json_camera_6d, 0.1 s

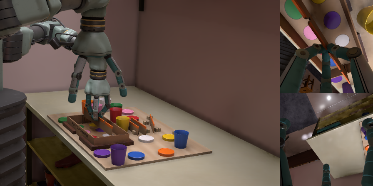R -123 -6 1155, -6 97 25, 42 -20 88, 142, tips 0 -82 147, 71 41 147, -71 41 147. L -160 90 1712, -6 96 27, 87 -8 48, 0, tips 0 10 146, 5 -3 146, -6 -4 145. Base. Camera 598, 6 -97 -25
{"right": {"position": [-0.123, -0.006, 1.155], "rotation": [-0.904, -0.158, 0.397, 0.423, -0.201, 0.884], "gripper": 0.142, "thumb": [0.000, -0.082, 0.147], "index": [0.071, 0.041, 0.147], "middle": [-0.071, 0.041, 0.147]}, "left": {"position": [-0.160, 0.090, 1.712], "rotation": [-0.484, -0.264, 0.834, 0.873, -0.078, 0.481], "gripper": 0.000, "thumb": [0.000, 0.010, 0.146], "index": [0.005, -0.003, 0.146], "middle": [-0.006, -0.004, 0.145]}, "base": [0.000, 0.000, 0.000]}

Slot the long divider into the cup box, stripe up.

{"right": {"position": [-0.123, -0.007, 1.155], "rotation": [-0.904, -0.157, 0.398, 0.424, -0.201, 0.883], "gripper": 0.142, "thumb": [0.000, -0.082, 0.147], "index": [0.071, 0.041, 0.147], "middle": [-0.071, 0.041, 0.147]}, "left": {"position": [-0.161, 0.098, 1.715], "rotation": [-0.485, -0.250, 0.838, 0.873, -0.077, 0.482], "gripper": 0.016, "thumb": [0.000, -0.009, 0.135], "index": [-0.017, 0.010, 0.127], "middle": [0.016, 0.009, 0.128]}, "base": [0.000, 0.000, 0.000]}
